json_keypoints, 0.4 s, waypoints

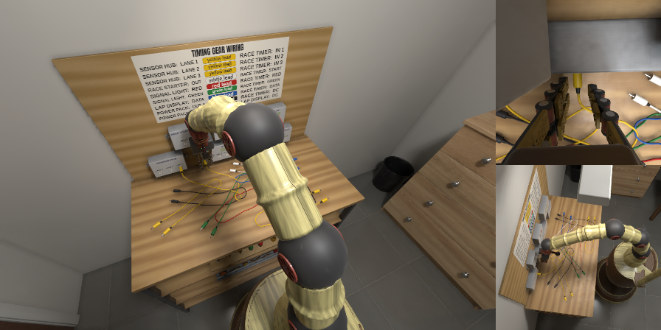R 717 113 80, 16 0 -99, 1 -100 0, 29. Base. Head -22 48. Camera 53 164 776, 62 -25 -74, -37 -93 0
{"arm": {"points": [696.8, 113.1, 198.5, 716.2, 137.2, 80.1, 716.9, 88.7, 80.3]}, "base": [0.0, 0.0, 0.000], "head": [-0.378, 0.835]}

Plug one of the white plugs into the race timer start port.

{"arm": {"points": [662.2, 73.7, 234.7, 676.6, 101.1, 116.2, 687.1, 53.7, 116.5]}, "base": [0.2, 0.0, 0.000], "head": [-0.376, 0.835]}
